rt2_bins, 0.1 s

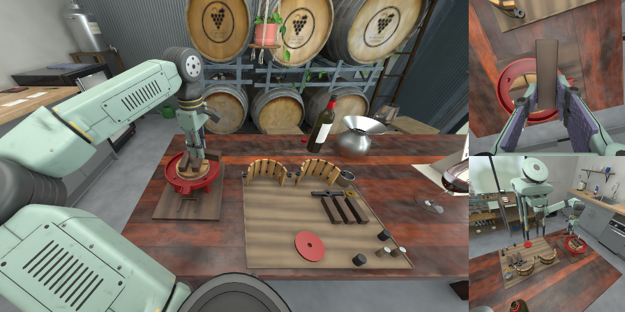R 652 113 239, 0 -1 -100, -96 29 0, 27. Base. Head 0 40. Camera 241 0 555, 77 0 -64, 0 -100 0

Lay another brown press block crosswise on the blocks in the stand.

0 131 146 131 129 128 141 221 128 128 128 128 128
